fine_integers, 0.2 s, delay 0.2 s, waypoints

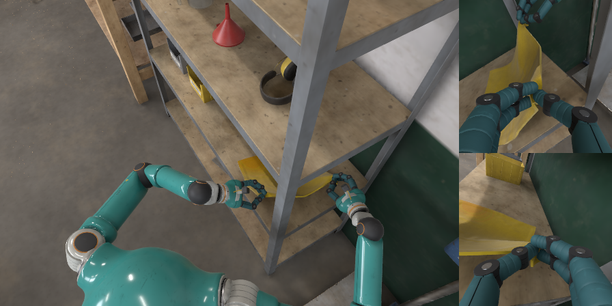R 610 -460 689, 83 40 -38, 54 -75 39, 0, tips 0 -5 143, 12 2 144, -12 8 146. L 494 -224 688, 42 -73 -55, -90 -25 -36, 0, tips 0 5 143, 12 -5 144, -12 -10 146. Camera -5 -294 1737, 51 17 -84, 26 -97 -4
61017,-46012,68893,-23563,-11168,-17380,0,0,-452,14262,1152,216,14353,-1151,796,14618,49410,-22399,68833,18674,-17165,13125,0,0,537,14311,1152,-480,14433,-1151,-1011,14636

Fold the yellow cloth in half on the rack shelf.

65489,-43354,67054,-23582,-11158,-17386,0,0,551,13690,1152,-452,14032,-1151,-482,14006,53456,-19888,67071,19600,-16174,12382,0,0,226,14181,1152,-402,14464,-1151,-455,14412
